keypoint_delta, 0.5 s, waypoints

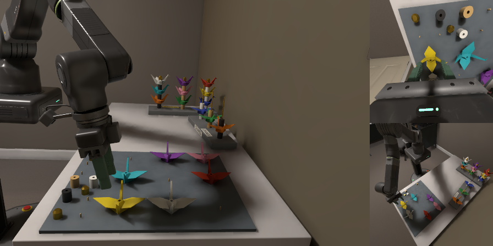R -145 290 497, 20 98 2, -9 0 100, 48. Base. Camera 381, 2 31 95, 100 -7 0

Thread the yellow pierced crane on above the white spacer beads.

R502558497 B500500500
